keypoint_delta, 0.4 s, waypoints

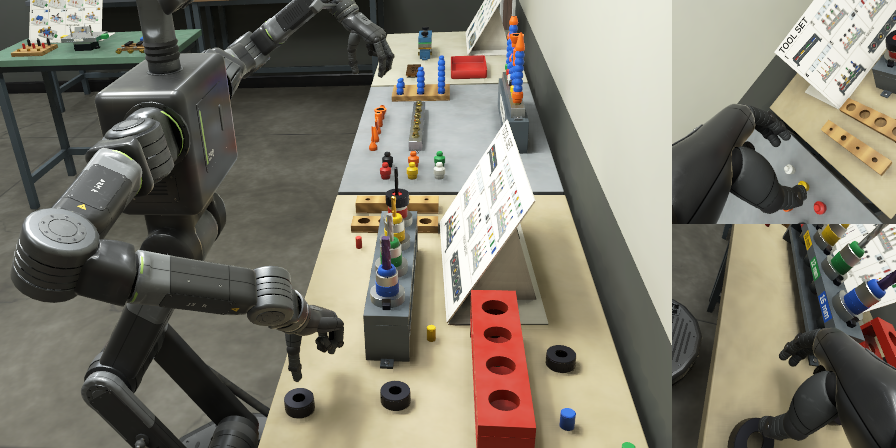R -91 773 987, 0 100 0, 56 0 83, 72, tips 15 3 124, 24 90 125, 6 91 126, -10 41 66, -21 39 60. L 49 490 1757, 0 100 0, -88 0 47, 57, tips 15 -11 124, 24 -83 126, 6 -83 125, -10 -40 66, -22 -40 59. Base. Camera 832, -3 46 89, 100 7 0

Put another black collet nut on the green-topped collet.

R478500447537501481462500520t500500500i500500500m500500500r500500500l501500500 L500500500496500502504500497t500501500i500499500r500500500l500500500 B500500500
